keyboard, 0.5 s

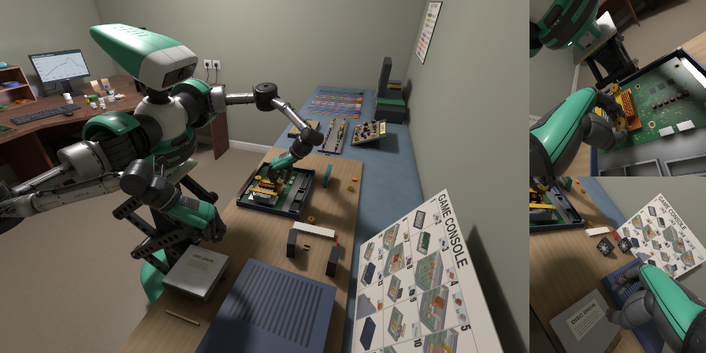R -154 481 457, 0 100 0, 100 0 8, 32, tips 15 23 125, 23 71 126, 6 70 126, -10 40 66, -22 39 60. L 53 565 822, 1 100 -1, 99 -1 -17, 20, tips 14 -29 124, 24 -64 126, 6 -64 126, -10 -42 56, -22 -42 51. Base. Camera 644, -1 55 83, 100 1 0

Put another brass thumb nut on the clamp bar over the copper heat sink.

R> x1 L> w1 q59 z12 thumb 1 6 0 index 0 -6 0 middle 0 -7 -1 ring 0 2 5 little -1 0 3
